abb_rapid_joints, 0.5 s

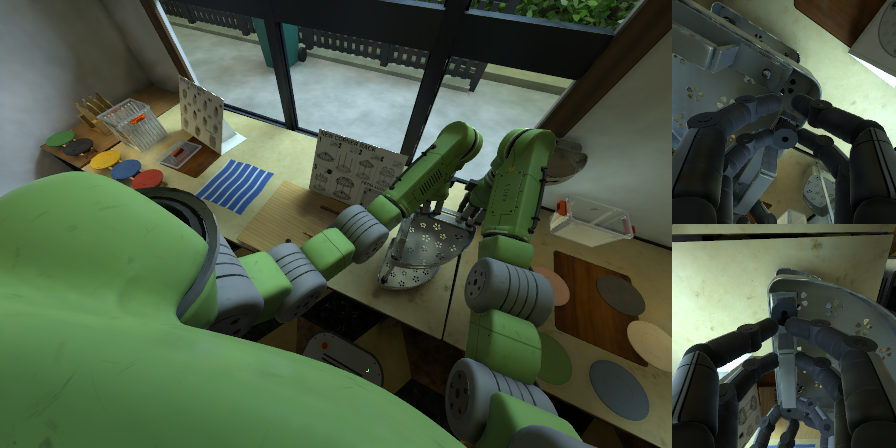R joints -5 22 62 26 125 142 -51, 615 -152 337, 0 0 -100, -100 -2 0, 5, tips 18 -12 143, 18 9 143, -18 16 146, -18 -11 146. L joints -24 34 36 42 122 145 -4, 599 -26 320, 0 0 -100, 86 50 0, 7, tips 18 13 144, 18 -10 143, -18 -16 145, -18 19 146. Torso joints 833. Base. Camera 97 30 905, 47 24 -85, 45 -89 0
T_ROB_R: MoveAbsJ [-4.8,22.2,61.7,25.9,124.9,141.8,-51.4], vmax, fine, tool0;
T_ROB_R: g_MoveTo 4.6;
T_ROB_R: Set_thumb [18.4,-11.7,143.1];
T_ROB_R: Set_index [18.4,8.9,143.3];
T_ROB_R: Set_middle [-18.4,16.0,146.2];
T_ROB_R: Set_ring [-18.4,-11.4,145.5];
T_ROB_L: MoveAbsJ [-23.5,33.9,35.5,42.4,121.6,145.4,-4.4], vmax, fine, tool0;
T_ROB_L: g_MoveTo 7.3;
T_ROB_L: Set_thumb [18.4,13.1,143.5];
T_ROB_L: Set_index [18.4,-10.2,142.7];
T_ROB_L: Set_middle [-18.4,-15.9,145.1];
T_ROB_L: Set_ring [-18.4,18.9,146.0];
Set_torso [832.6];
Set_base [0.0,0.0,0.0];

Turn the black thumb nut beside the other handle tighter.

T_ROB_R: g_MoveTo 0.0;
T_ROB_R: Set_thumb [18.4,-3.1,139.1];
T_ROB_R: Set_index [18.4,-2.4,137.5];
T_ROB_R: Set_middle [-18.4,-5.1,136.8];
T_ROB_R: Set_ring [-18.4,7.6,136.1];
T_ROB_L: MoveAbsJ [-23.4,34.1,36.2,40.8,122.9,144.0,-11.9], vmax, fine, tool0;
T_ROB_L: g_MoveTo 0.0;
T_ROB_L: Set_thumb [18.4,7.0,140.9];
T_ROB_L: Set_index [18.4,-1.8,139.1];
T_ROB_L: Set_middle [-18.4,1.2,138.2];
T_ROB_L: Set_ring [-18.4,-1.7,137.9];
Set_base [0.0,-0.1,0.0];
